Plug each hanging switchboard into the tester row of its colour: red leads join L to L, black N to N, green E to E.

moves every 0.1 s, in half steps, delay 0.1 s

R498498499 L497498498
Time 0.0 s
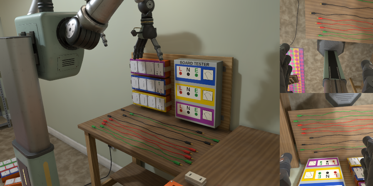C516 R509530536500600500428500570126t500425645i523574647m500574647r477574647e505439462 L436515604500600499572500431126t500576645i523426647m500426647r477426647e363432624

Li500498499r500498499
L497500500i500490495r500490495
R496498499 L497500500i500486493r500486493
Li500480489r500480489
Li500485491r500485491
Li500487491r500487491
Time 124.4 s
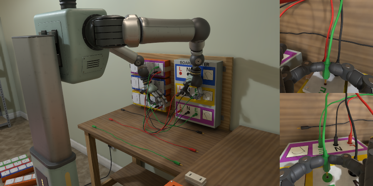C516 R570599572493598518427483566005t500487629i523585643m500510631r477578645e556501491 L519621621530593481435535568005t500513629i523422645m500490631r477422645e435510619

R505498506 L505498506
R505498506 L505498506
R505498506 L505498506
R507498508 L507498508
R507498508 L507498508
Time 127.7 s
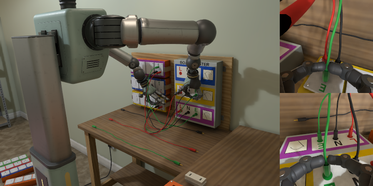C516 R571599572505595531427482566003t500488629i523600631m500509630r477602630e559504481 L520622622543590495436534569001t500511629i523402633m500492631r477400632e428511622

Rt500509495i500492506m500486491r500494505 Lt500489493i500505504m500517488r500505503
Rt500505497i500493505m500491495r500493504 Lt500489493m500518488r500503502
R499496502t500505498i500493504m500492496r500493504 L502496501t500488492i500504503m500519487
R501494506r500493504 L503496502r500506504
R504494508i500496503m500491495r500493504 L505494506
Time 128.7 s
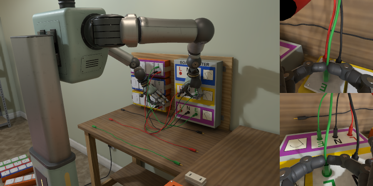C516 R572599573504595530427482566001t500489628i523582643m500508630r477580644e558502484 L520621622542591494436534569000t500510629i523410639m500493630r477414642e429512621

R519494521t500512493i500496502m500481487 L521490525501498498500
R522492524 L519494521
Ri500498500 L521496523
R521492523 L519496521
R514494515 L512496514
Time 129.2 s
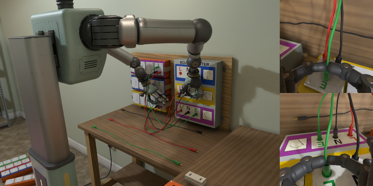C516 R572599574504595530427483566000t500490628i523579645m500508630r477578645e558503486 L521621623541591494436534568000t500510629i523411640m500493630r477414642e431512620

R504496508 L504498505
R499498502 L498500499
R494498498501500498500 L495500494
R494498498 L495498494
Rt500511493i500501500m500482488
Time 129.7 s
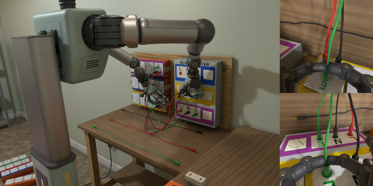C516 R571599574505595531427483567000t500490628i523577645m500508630r477578645e559503483 L521621623542590495435534568000t500510629i523411640m500493630r477414642e429511622

Rt500507496i500507497m500487492r500506497 Lt500492495i500497497m500513491r500496497
Rt500499499i500517491m500499498r500517491 L497498498t500501498i500494495m500501497r500491494
R498498499t500493501i500518489m500507501r500520489 Lt500507500i500488490m500492500r500484488
R498498499t500493501i500517489m500509501r500517488 Lt500508500i500488491m500490500r500486489
Rt500493501i500511491m500509501r500508493 Lt500507501m500490501r500491493
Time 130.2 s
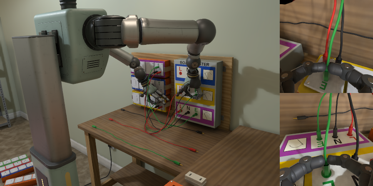C516 R571599574505595531427483566004t500488628i523591638m500509630r477592638e559503482 L521621622542590495436534568003t500512628i523406636m500492630r477407637e429511622

Rt500496500i500507494m500505500 Lt500504501i500496497m500495501
R497498498t500499500m500500499r500502498 Lt500501500i500499499m500499500
R495496494t500497500m500502500 L494498495t500502500m500498500
R491492488r500504497 L487494491t500502500
R483486480 L478486486
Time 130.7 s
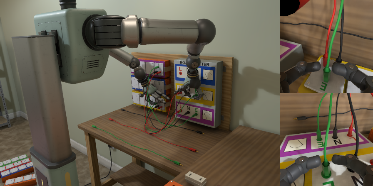C516 R571599573505595531427483566017t500482629i523602629m500517630r477595635e559503482 L520621622542590495436534568017t500518629i523398630m500483630r477398629e428511622

R476480472 L468480486i500498498
R485480467500504500500r500504496 L455484504500498500500e469482515
R496482462499508502500r500504496 L443494527499492502500
R500484453499518504500 L430500541495482504500
R502482444498530506500 L420502545494472505500
